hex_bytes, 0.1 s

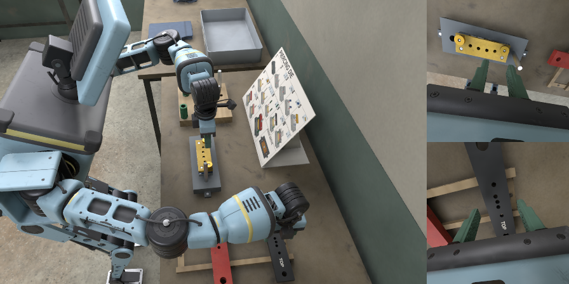R 188 869 393, 0 100 0, 99 0 11, 66. L -28 750 679, 1 100 0, 12 0 -99, 32. Base. Camera 1757, -1 75 67, 100 1 0

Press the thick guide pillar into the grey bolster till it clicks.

80080080080080080066B850699801800800800B52800800800
